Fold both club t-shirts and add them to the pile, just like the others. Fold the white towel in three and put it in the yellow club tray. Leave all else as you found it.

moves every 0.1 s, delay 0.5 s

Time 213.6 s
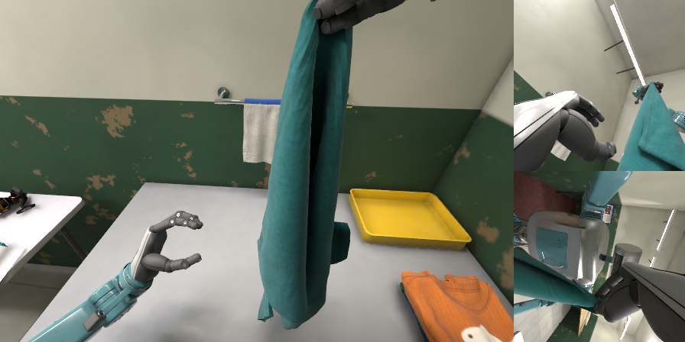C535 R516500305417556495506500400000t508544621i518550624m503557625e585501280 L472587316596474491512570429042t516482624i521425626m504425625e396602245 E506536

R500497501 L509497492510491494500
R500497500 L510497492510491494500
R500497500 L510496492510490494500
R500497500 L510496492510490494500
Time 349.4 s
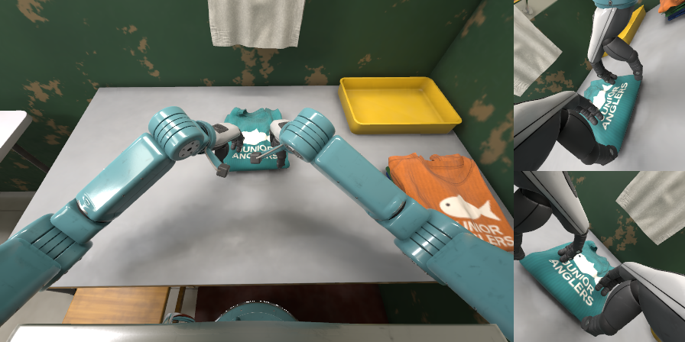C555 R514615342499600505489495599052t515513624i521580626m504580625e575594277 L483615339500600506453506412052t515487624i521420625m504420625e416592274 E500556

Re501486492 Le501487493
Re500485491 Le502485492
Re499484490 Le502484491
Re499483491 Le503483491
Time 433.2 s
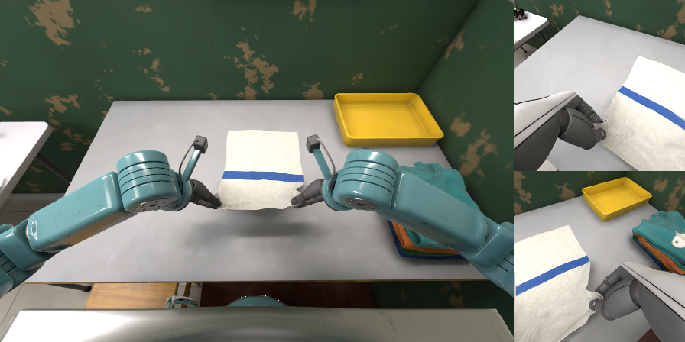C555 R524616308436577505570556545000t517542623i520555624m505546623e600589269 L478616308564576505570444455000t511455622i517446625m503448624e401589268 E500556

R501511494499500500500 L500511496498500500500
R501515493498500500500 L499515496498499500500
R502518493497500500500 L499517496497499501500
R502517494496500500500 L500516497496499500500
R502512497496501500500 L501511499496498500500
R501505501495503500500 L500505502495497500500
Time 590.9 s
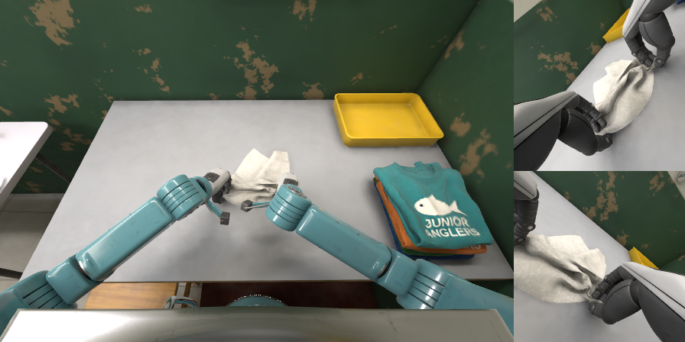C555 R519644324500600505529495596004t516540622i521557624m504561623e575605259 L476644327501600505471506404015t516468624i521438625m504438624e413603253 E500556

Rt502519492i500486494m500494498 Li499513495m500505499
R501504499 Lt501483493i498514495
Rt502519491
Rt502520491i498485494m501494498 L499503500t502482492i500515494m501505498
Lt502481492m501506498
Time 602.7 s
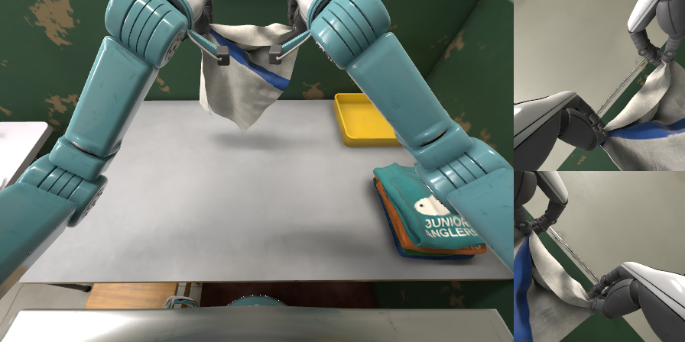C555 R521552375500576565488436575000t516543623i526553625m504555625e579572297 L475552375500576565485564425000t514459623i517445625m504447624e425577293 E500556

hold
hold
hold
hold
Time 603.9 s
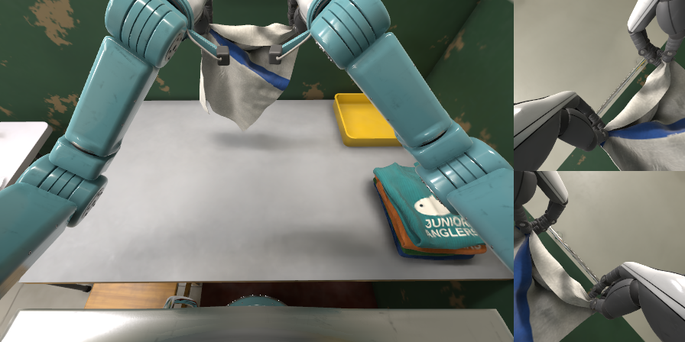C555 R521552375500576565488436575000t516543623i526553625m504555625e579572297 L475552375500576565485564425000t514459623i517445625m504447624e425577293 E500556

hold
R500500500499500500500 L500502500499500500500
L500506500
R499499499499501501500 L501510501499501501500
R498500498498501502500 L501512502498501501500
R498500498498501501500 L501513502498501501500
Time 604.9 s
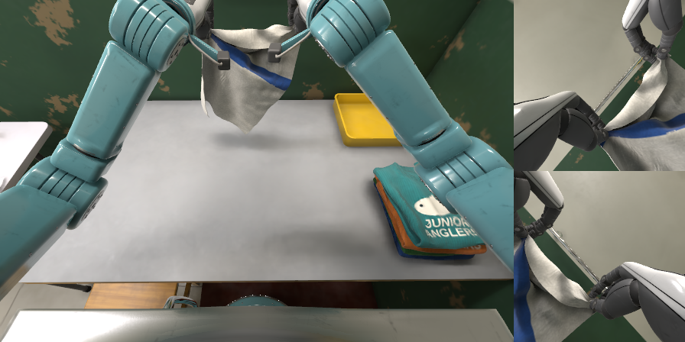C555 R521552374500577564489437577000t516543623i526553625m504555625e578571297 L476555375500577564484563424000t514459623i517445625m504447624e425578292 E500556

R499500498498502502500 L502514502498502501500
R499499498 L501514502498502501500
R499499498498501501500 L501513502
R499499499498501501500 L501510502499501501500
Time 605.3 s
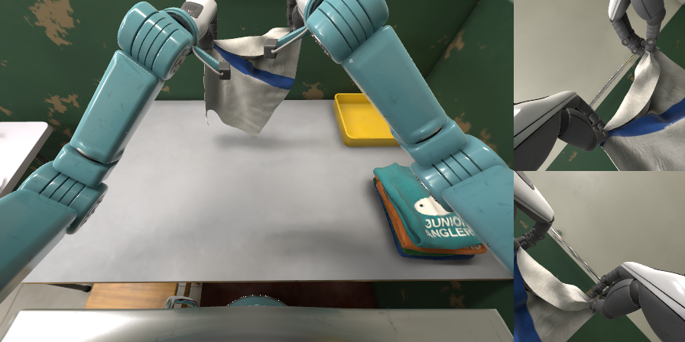C555 R520552373500579561492439579000t516543623i526553625m504555625e576571298 L476561376500579561481560422000t514459623i517445625m504447624e424580291 E500556

L502507501
L501504501
R500500499
hold
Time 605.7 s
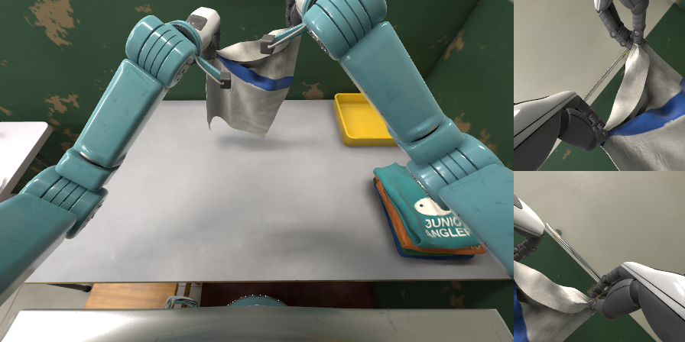C555 R520552373500581559494441580000t516543623i526553625m504555625e575571298 L477567377500581559478557421000t514459623i517445625m504447624e424581290 E500556

hold
hold
hold
hold
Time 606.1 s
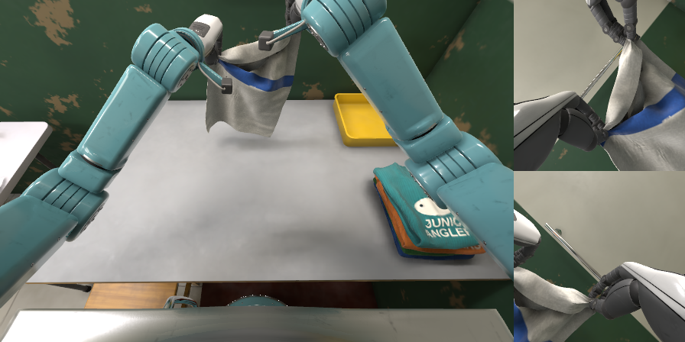C555 R519552373499581558496442581000t516543623i526553625m504555625e574570298 L477570377500581558477557421000t514459623i517445625m504447624e424582289 E500556

hold
hold
R499500501 L499501500499500500500
R497501501 L498503500
R495501501 L498505501499500500500
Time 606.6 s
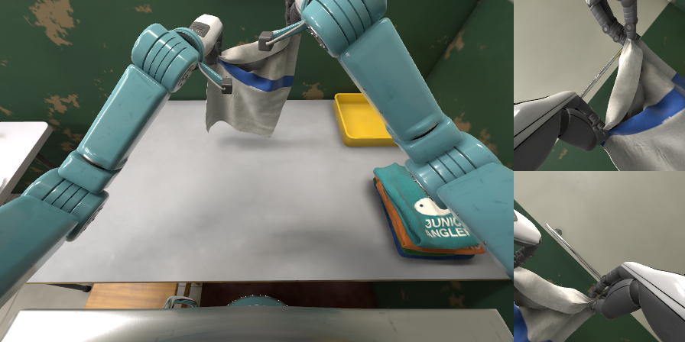C555 R519552372499581558495442581000t516543623i526553625m504555625e574570298 L477570377500581558477557421000t514459623i517445625m504447624e424582289 E500556

R493502501499500500500 L497508502498500500500e495499500
R491503501 L497511503498500500500
R490504500499501500500 L497514503498500500500
R490505500499501500500 L497517502497501500500
R491507499498500500500 L497518501496501500500
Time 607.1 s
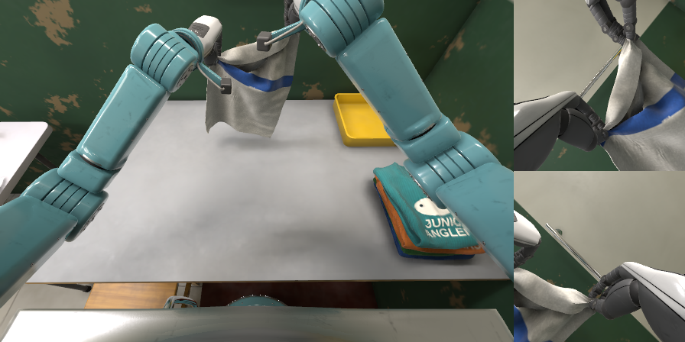C555 R518552373499581558495442581000t516543623i526553625m504555625e574570298 L477571377500582557477556420000t514459623i517445625m504447624e424582289 E500556

R493510498498500500500 L499518501496500500500
R496511497498500500500 L500519501496500501500
R500513495497501501500 L503519498496501501500
R504515493497501501500 L506519496496501500500
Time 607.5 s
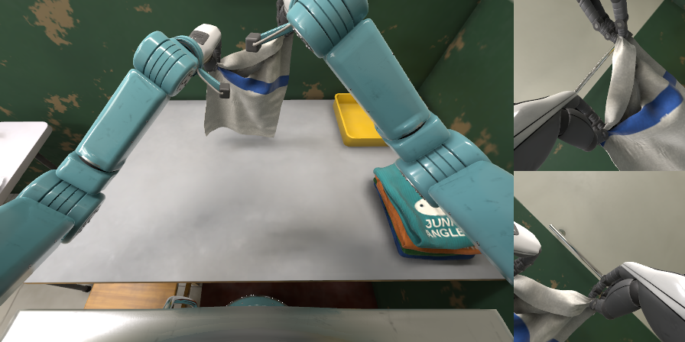C556 R515554373500582557496443582000t516543623i526553625m504555625e570570299 L476576378500584555477553418000t514459623i517445625m504447624e422582289 E500556

R508517491497501501500 L509518493497501500500
R511518489496502501500e512509493 L511517492497501501500
R512518488496502501500 L512516491497501501500
R511516487496501500500 L511514490497500500500
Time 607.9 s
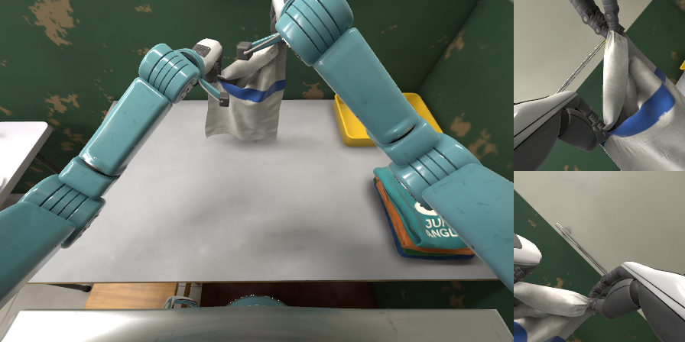C556 R512558372500584554496446584000t516543623i526553625m504555625e568571299 L475584378500587549476548415000t514459623i517445625m504447624e422584287 E500556

R509514486496501500500 L511512489497501500500
R509511485497501501500 L510511489497501500500
R509510484497501501500 L509509488497501501500
R509510483497501500500 L509508486497501501500
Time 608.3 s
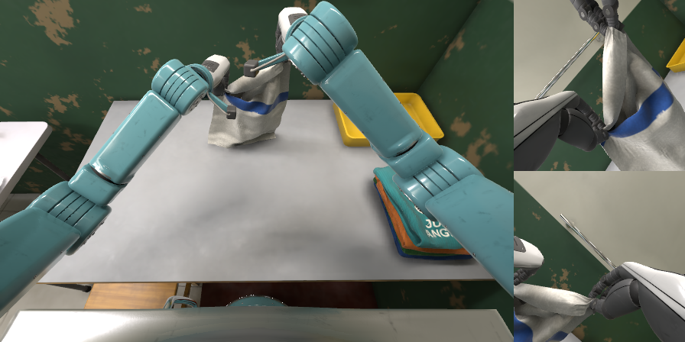C555 R516565367500587550499450587000t516543623i526553625m504555624e571576296 L479592375500589545475543414000t514459623i517445625m504447624e424586285 E500556

R509509482497501500500 L509508485497501500500
R508509481497501500500 L509508485497501500500
R508509482497501500500 L508508486498501501500
R507510482496501500500 L507508486498501501500
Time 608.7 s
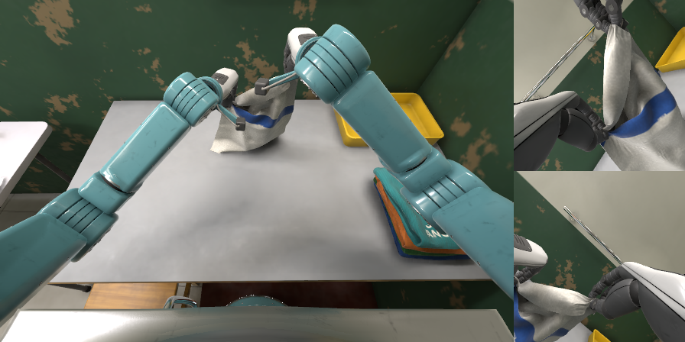C555 R520571361499589546501454589000t516543623i526553625m504555624e575580292 L484597370500591541474540412000t514459623i517445625m504447624e426589284 E500556

R505511482496501500500 L505509486497501500500
R504510484497501500500 L504508487497501500500
R502506490498501500500 L502506492
hold
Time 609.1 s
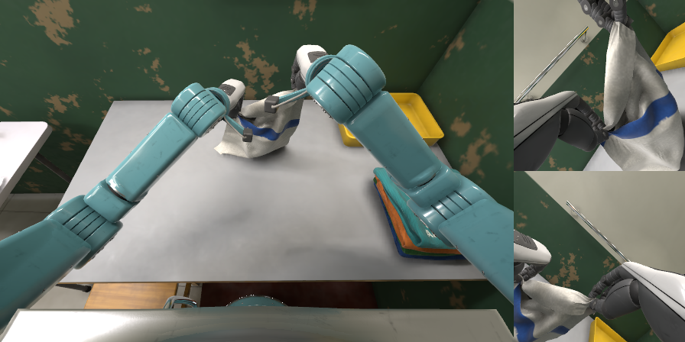C555 R524576352500591542502458591000t515543623i526553625m504555624e580584287 L488601363500593537472536411000t514459623i517445625m504447624e428592281 E500556

R500501500499500500500
hold
R500500500
hold
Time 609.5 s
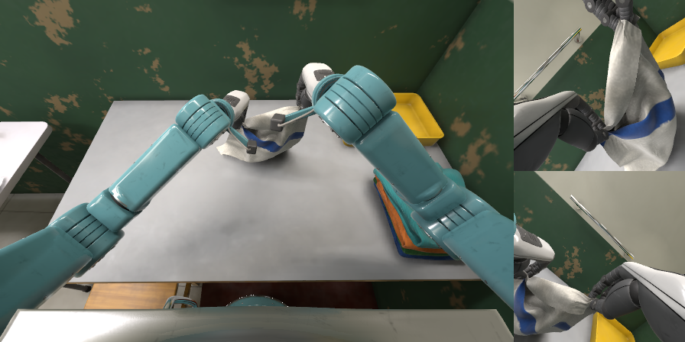C555 R526579346500593538503462593000t515543623i526553625m504555624e581587285 L490604358500594534471532410000t514459623i517445625m504447624e428593279 E500556

hold
hold
R500501499 L500501499
R502505493499500500500 L502504495499501500500e497499499
R503509487497500501500 L503508490498501500500
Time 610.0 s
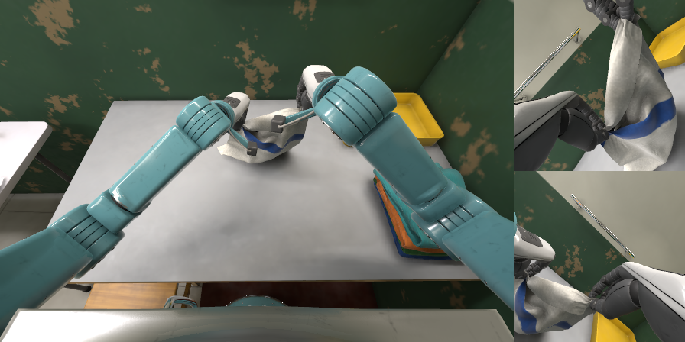C555 R526580345500593537503463593000t515543623i526553625m504555624e581587284 L490604358500594534471532410000t514459623i517445625m504447624e428594279 E500556

R503512484496501501500e506505492 L503510488497501501500
R502513483496501500500 L502512487497501501500
R502514483496501500500 L502512487497501500500
R502514484496501500500 L501511487497501500500
R501514484495501500500 L501511487497501500500
R501515484495501500500 L501512487497501500500i503518493
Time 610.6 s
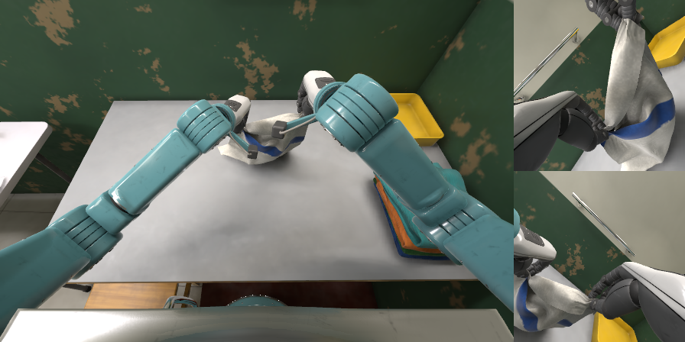C556 R527582343500594535504465594000t515543623i526553625m504555624e582588282 L490606356500595533470531410000t514459623i517445625m504447624e427594278 E500556

R501515484496501500500 L501511487497501501500
R502515484496501500500 L501511487497501501500
R501515485496501501500 L501511488497501500500t502478490m501507497
R501515485496501501500 L501511488497501500500
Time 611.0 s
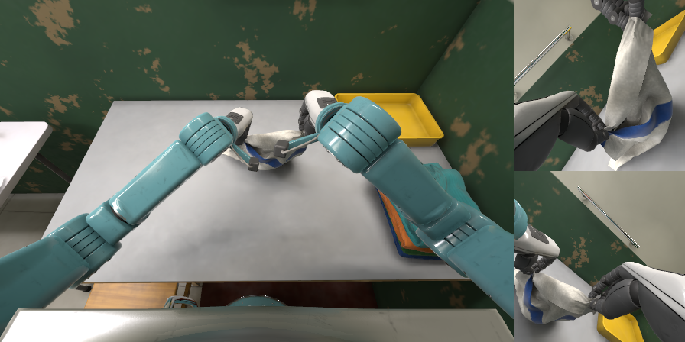C555 R528588335500595530505470595000t515543623i526553625m504555624e584591279 L491611350500596529468527409000t514459623i517445625m504448624e427596275 E500556

R501515486496501500500 L501510488497501500500
R502516486496501500500 L501510489497501500500t502477490
R502516486495501500500 L500510489496501500500
R501516486496501500500e504504491 L500510489496502501500
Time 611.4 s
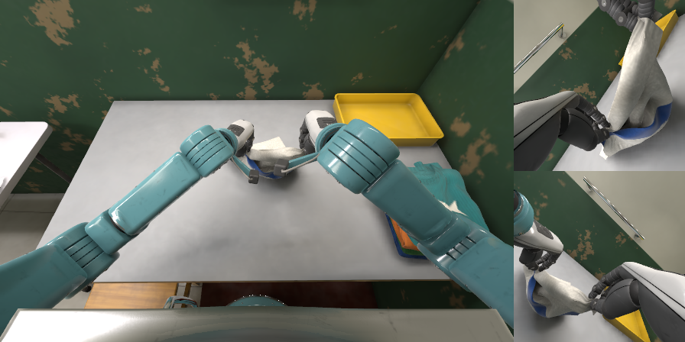C555 R528594328500597524507476597000t515543623i526553625m504555624e584594274 L492616344500597524467523409000t516458623i525447625m504448624e426598272 E500556

R501517487496501500500 L500510489497502501500
R501517487496501500500 L500510489497501500500m500508496
R501516488496501500500 L500509489497501500500
R501516489496501500500 L500508490497501500500
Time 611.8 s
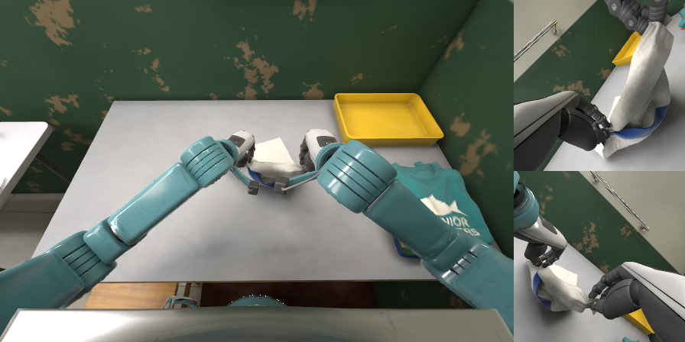C555 R529601322500598518508482598000t515543623i526553625m504555624e586597269 L492621339500598520465519408000t516458623i525447625m505448624e425600269 E500556

R501514490497501500500 L500507492497501500500
R500512491497501500500 L499507493498501500500
R500510493 L499505494498501500500
R500508495498501500500 L500504496
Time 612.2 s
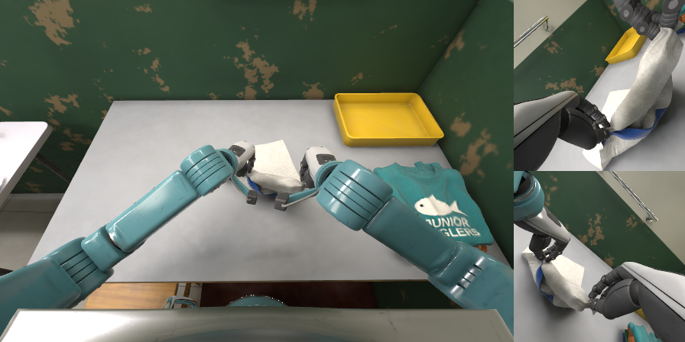C555 R529609315500599511510489599000t515543623i526553625m504555624e588599263 L492625334500599515463514408000t517458623i525447625m505447625e424601265 E500556

R501505497 L500503498
R501503499 L500502499
hold
hold
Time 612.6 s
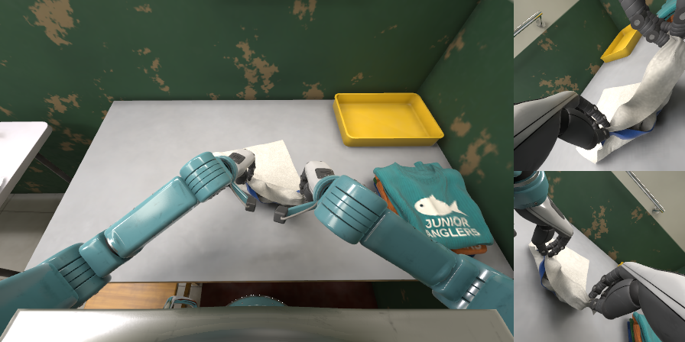C555 R530614311500600507511493599000t515543623i526553625m504555624e588601260 L492628330500599511462511408000t516458623i525447625m504447624e423602264 E500556

R500500500
hold
R500501499 L500500499
R500505499499500500500 L500502499499500500500
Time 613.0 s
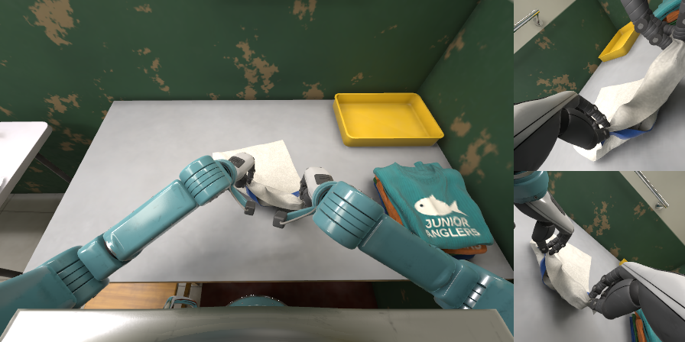C555 R530617309500600505512495599000t515543623i526553625m504555624e589601258 L492629329500599510461510408000t516458623i525447625m504447624e423602263 E500556

R500509498 L500505498
R500514498499500500500 L500506498499500501500
R500517497499501500500 L500507497498500501500
R500518496498501500500 L500508497498500500500
R500518496498501500500e504500494 L500509496e497499499
R500518497 L500508497499500500500e497499499
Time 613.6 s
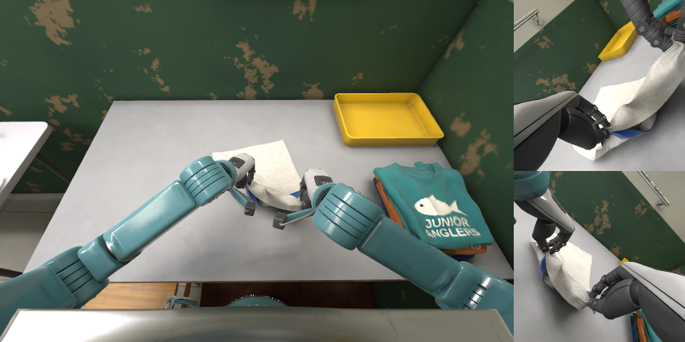C555 R530618309500600505512496599000t515543623i526553625m504555624e589601257 L492630329500600509461509408000t516458623i525447625m504447624e423602263 E500556

R500518497498501501500 L500507498498500500500
R501516497 L500507497
R501512498499501500500t503522489i494485493 L500506497499500500500
Rt502512494i495491496m501498498 Lt501487494i495509495m500501498
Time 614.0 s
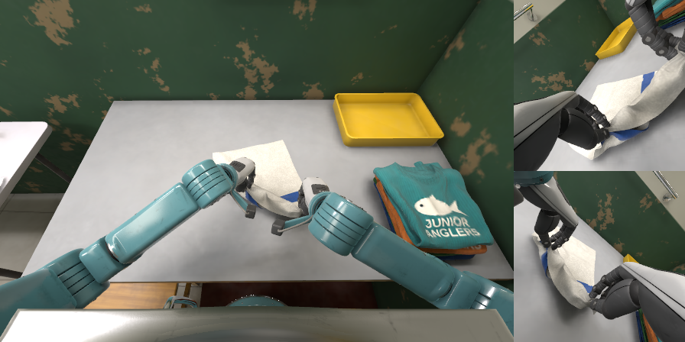C555 R530626307500600502513498599000t515543623i526553625m504555624e590602254 L492633327500600507461506408000t516458623i525447625m504447624e423603262 E500556

R499502499t501493500i497506500m501509501 Lt499506499i496494499m500490500
Rt501479502i499515500m501513501 Lt499519501i498484500m500486500
R500500500t501477502i499517500m500515501 Lt500522502i499482500m500486501
Ri499514500m500511500 Lt500518502i499485501m500488501
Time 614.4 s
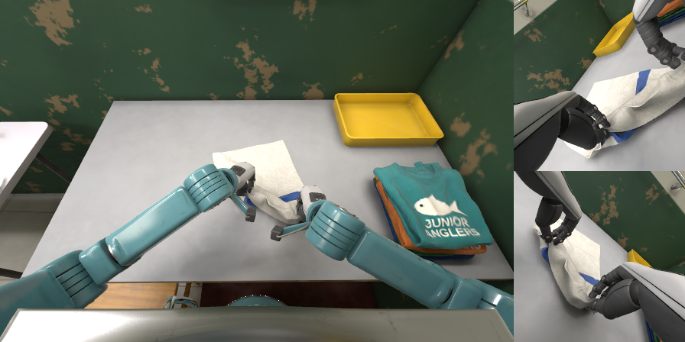C555 R530633306500600500514500599000t515543623i525553625m504555624e591602251 L492637326500600505461505408000t516458623i525447625m504447624e422603262 E500556

Rt500493500i500506500m500506500 Lt500507501i499494501
hold
hold
hold
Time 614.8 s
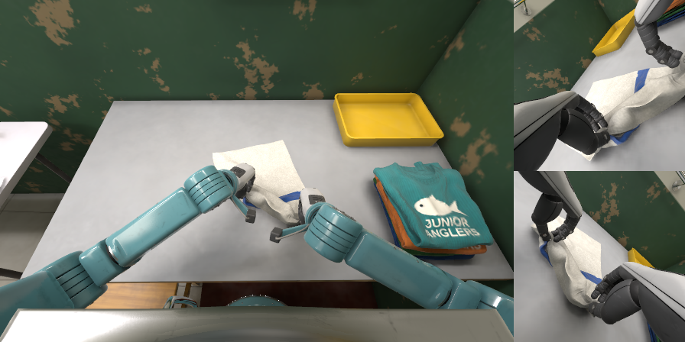C555 R530634306500600500515500599016t515533624i521563625m504564625e591603250 L492637326500600505461504408015t515467623i522438625m504437624e422603261 E500556

hold
hold
hold
hold
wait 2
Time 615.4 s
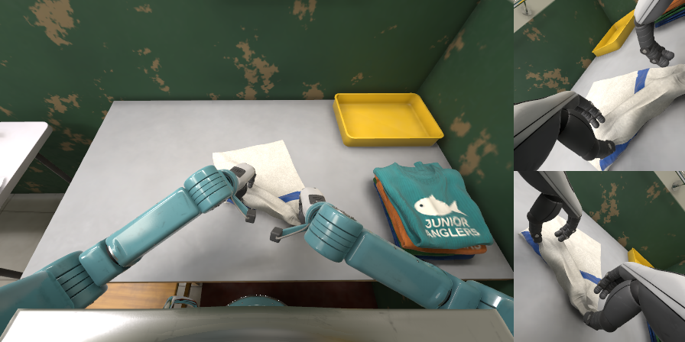C555 R530634306500600500515500599036t515521624i521572625m504572625e591603250 L492637326500600505461504408036t515479625i521428626m504428625e422603261 E500556

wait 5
R500497501 L500497500
R500493501500499500500t500499500i500502500m500502500 L499494500t500501500i500498500m500498500
R499487502 L499488501500499500500
R499483504501499500500t500497500i500503500m500503500 L498484501500498500500
R499482507502498500500 L497482502500497500500t500503500i500498500m500498500
R499483509501497500500 L496484503500497500500
R499490506 L497491502
L499497500499499500500
hold
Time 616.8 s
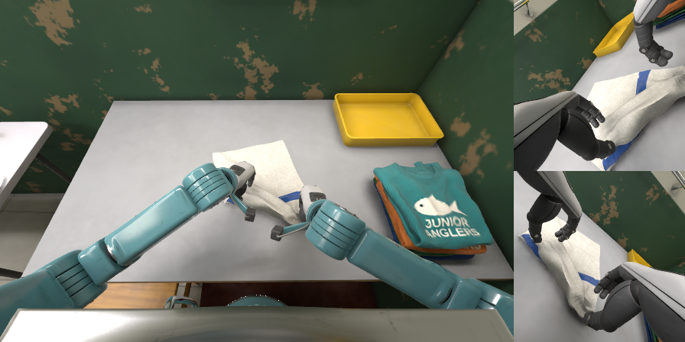C555 R530631306500600500514500599038t515521624i521574625m504573625e591602252 L492634326499600505462504408038t515479625i521427626m504426625e422603262 E500556

R500500500
R499500502 L499500501
R499498508501499500500 L497497504501497499500
R498496516501497500500 L494495508501494499500
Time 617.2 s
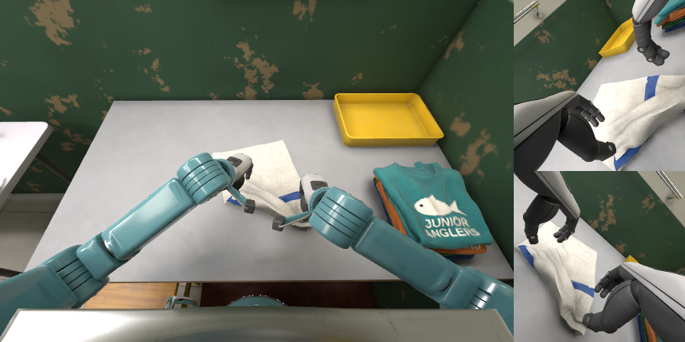C556 R530624309500600501510499599042t515518624i521575625m504575625e590602255 L490628327500600505465505406042t515482625i521425626m504425625e423602264 E500556

R497495522501496500500e498494517 L493494510500493499500
R496495525501496500500 L492494513499493500500
R496496528501496500500 L492495515499493500500
R495496530500496500500 L492495515500493500500
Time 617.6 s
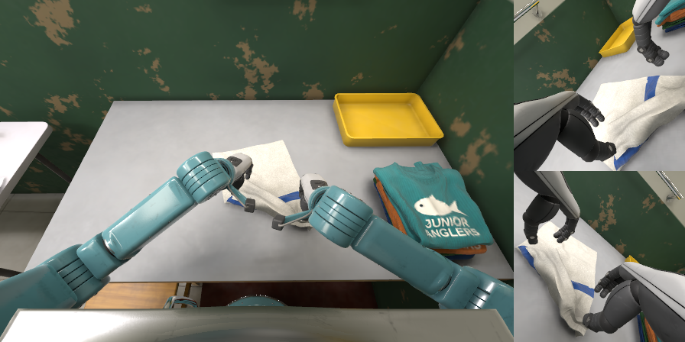C555 R529624310500600501511499599042t515518624i521575625m504575625e590602256 L490628327499600504466504406042t515482625i521425626m504425625e423602264 E500556

R495497531500496500500 L491496516500493500500
R495497532501496500500 L490497517500493500500
R495498532501496500500 L491498517500493500500
R495498530500496500500 L492498517500493500500
